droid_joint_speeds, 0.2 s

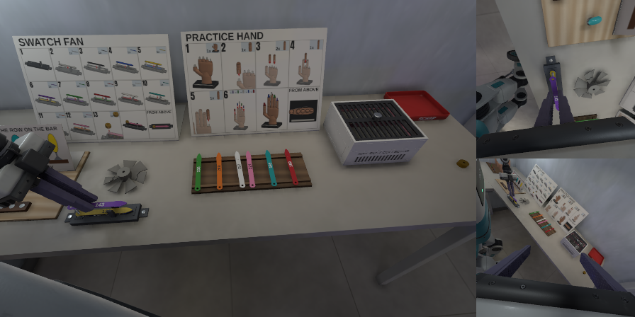R joints 78 120 -39 116 -34 80 -56, 300 -362 423, 54 55 -64, 83 -47 29, 128. L joints 70 108 -89 116 112 -60 -70, 302 422 64, 15 -38 -91, 93 37 0, 12. Torso joints 351. Base. Head 17 49. Camera 145 23 517, 63 19 -75, 29 -96 0

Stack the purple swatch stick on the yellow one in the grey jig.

[0.00, 0.00, 0.00, 0.00, 0.00, 0.00, 0.00, 0.00, -0.02, -0.02, -0.04, -0.01, -0.02, 0.06, -0.01, 0.93, 0.000, 0.000, 0.000, 0.00, 0.00, 0.00]
